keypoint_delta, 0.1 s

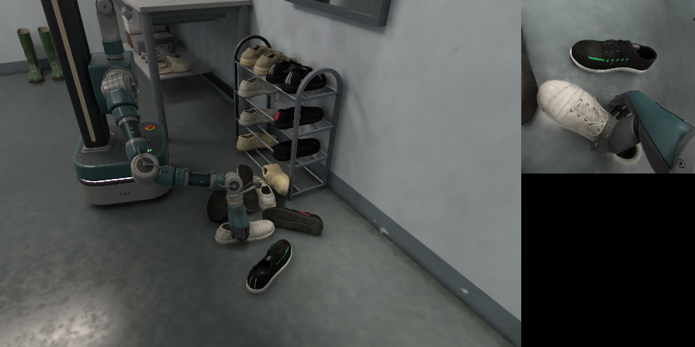R -59 1008 1054, -10 95 31, 35 33 -88, 65, tips 21 6 127, 21 87 127, 4 84 128, -12 77 122, -27 77 110. Base. Camera 1057, 1 57 82, 100 -2 0

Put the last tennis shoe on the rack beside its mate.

R499500500492493521510509478t494490498i500514498m500518499r502518500l502507500 B500500500
